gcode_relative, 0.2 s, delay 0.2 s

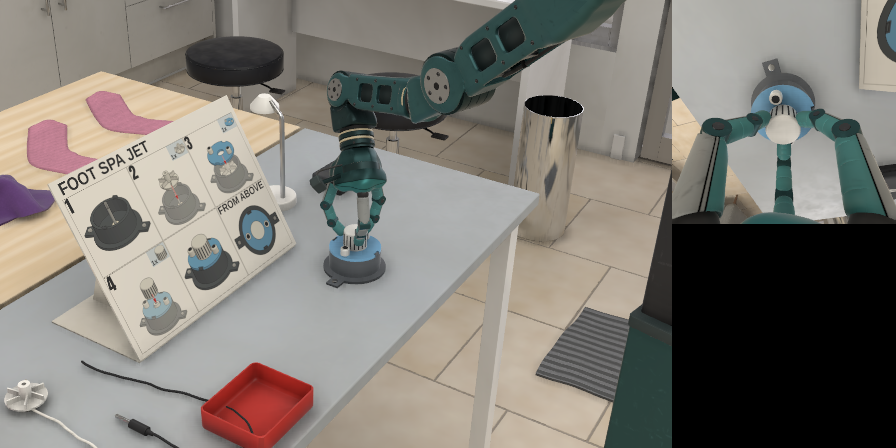R 510 -14 77, 1 1 -100, 84 -54 0, 35, tips 0 -27 153, 21 12 152, -23 13 152. Base. Camera -460 1026 899, 61 -62 -50, -71 -71 2

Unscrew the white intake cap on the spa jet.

G91 G1 X0.0 Y0.3 Z0.2 A-0.1 B0.0 C23.5 S20.1
